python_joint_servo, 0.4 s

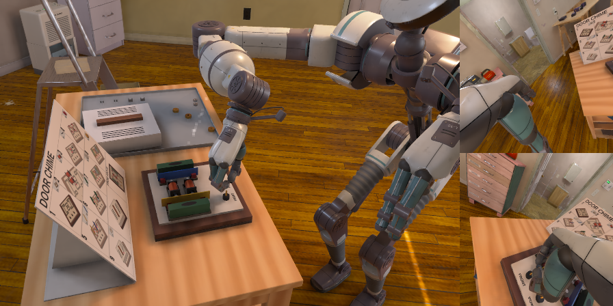R joints 118 56 -84 128 56 -72 59, 669 -128 82, 0 1 -100, 96 28 0, 3, tips 24 41 134, 27 72 135, 9 56 80. L joints 130 70 -66 129 76 -94 61, 617 291 294, 0 0 -100, -100 -9 0, 119, tips 22 14 152, 30 -130 154, 6 -130 154. Torso joints 310. Base. Camera 1180 470 732, -54 -62 -57, -78 63 5
right.servo_j([2.062, 0.979, -1.467, 2.226, 0.986, -1.252, 1.037])
right.gripper.move(0.003)
right.move_thumb(0.024, 0.041, 0.134)
right.move_index(0.027, 0.072, 0.135)
right.move_middle(0.009, 0.056, 0.080)
left.servo_j([2.267, 1.226, -1.154, 2.253, 1.332, -1.641, 1.056])
left.gripper.move(0.119)
left.move_thumb(0.022, 0.014, 0.152)
left.move_index(0.030, -0.130, 0.154)
left.move_middle(0.006, -0.130, 0.154)
torso.move(0.310)
base.move(0.000, 0.000, 0.000)

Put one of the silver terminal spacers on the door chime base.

right.servo_j([2.048, 0.983, -1.469, 2.226, 0.971, -1.237, 1.033])
right.gripper.move(0.000)
right.move_thumb(0.024, 0.044, 0.133)
right.move_index(0.027, 0.068, 0.133)
right.move_middle(0.009, 0.056, 0.081)
